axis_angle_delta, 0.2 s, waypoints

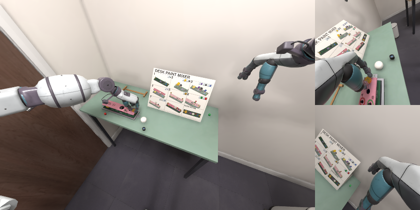R 616 -319 369, 0 0 -100, 100 0 0, 119, tips 21 -14 152, 30 130 154, 6 130 155. L 640 260 68, 2 1 -100, -32 95 0, 0, tips 10 -44 153, 35 -72 155, 9 -56 87. Base. Head 9 48. Camera 192 12 645, 67 11 -74, 16 -99 0

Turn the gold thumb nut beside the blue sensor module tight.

right position: 0.0 0.0 0.0
left position: 0.1 0.0 -0.1; thumb: -0.3 -0.2 0.0; index: 0.4 0.1 0.0; middle: 0.0 0.0 0.0
base: 0.0 0.0 0.0
head: -0.1 0.0
